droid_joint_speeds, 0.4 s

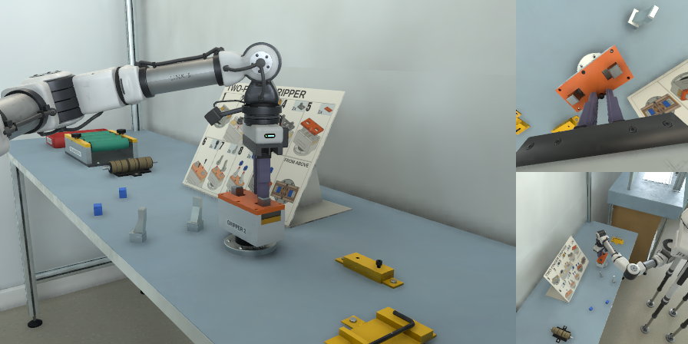R joints -59 94 80 97 -95 -100 163, 751 96 903, 0 0 -100, 37 93 0, 16. Torso joints 553. Base. Camera 263 -594 1141, 55 80 -24, 82 -57 0

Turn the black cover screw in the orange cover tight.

[-0.01, 0.07, 0.04, -0.01, -0.06, 0.05, -1.77, 0.85, -0.008, 0.000, 0.000, 0.000]
